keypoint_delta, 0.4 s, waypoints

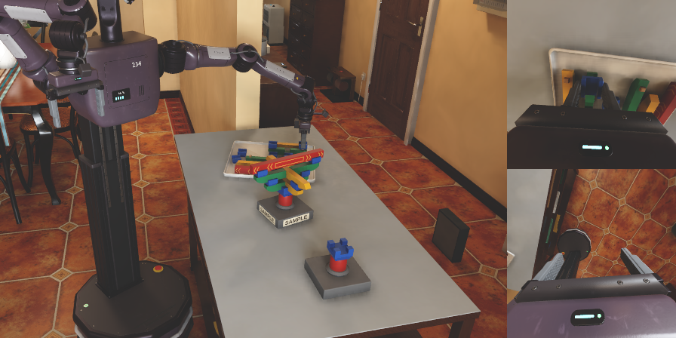R -438 480 1194, 0 100 0, -72 0 -69, 110. L 245 913 2011, 0 100 0, -8 0 -100, 37. Base. Camera 977, 1 46 89, 100 -2 0

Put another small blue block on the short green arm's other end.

R500500500500500500500500500 L498509500502500537497500462 B500500500
